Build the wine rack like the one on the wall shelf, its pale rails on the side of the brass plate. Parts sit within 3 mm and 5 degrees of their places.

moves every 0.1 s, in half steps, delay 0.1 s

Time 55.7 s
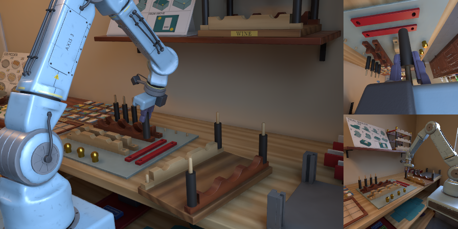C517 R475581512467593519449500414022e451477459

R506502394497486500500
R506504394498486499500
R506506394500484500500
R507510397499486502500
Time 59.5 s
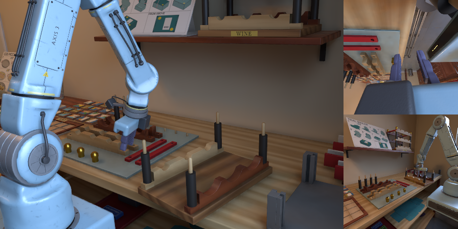C517 R463589482474596511463500407031e445470447

R453512591497510490500
R452516589496510492500
R454518590494510491500
R454518590495512489500
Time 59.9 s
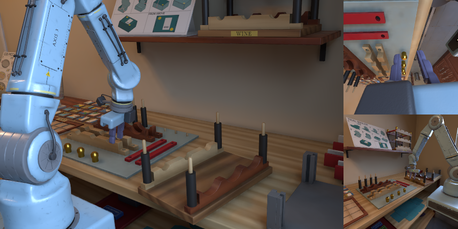C517 R452592502481598509456500410031e438473459

R452518589497512490500
R452520589496510492500
R453520587494510491500
R449520589494510491500
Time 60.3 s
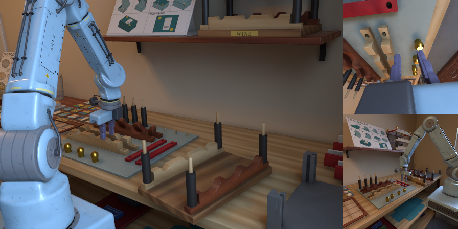C517 R441596522489599506449500414031e427480473

R450520585494510491500
R452520581496510492500
R453520577496508492500
R462516561496506492500
